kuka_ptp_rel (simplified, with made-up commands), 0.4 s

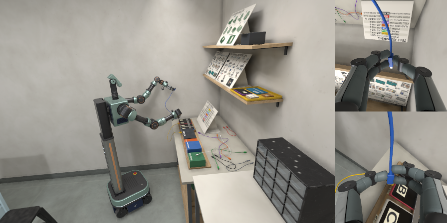R joints 47 1 57 51 -82 -13, 708 -70 958, 29 76 -58, 88 3 47, 5, tips 0 -13 129, 12 8 130, -12 10 130. L joints 77 -9 59 24 -85 -105, 775 27 1290, 64 -54 -55, 59 80 -10, 3, tips 0 10 145, 12 -10 146, -12 -10 147. Torso joints 701. Base. Camera -335 -1764 1800, 46 82 -35, 86 -51 -8

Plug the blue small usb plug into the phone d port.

R: PTP_REL {A1 -0.50, A2 -0.09, A3 3.14, A4 -9.49, A5 -7.80, A6 -8.59}
R: GRIP(0.0)
L: PTP_REL {A1 -2.14, A2 -0.76, A3 -1.77, A4 -5.40, A5 -5.11, A6 2.48}
L: GRIP(0.0)
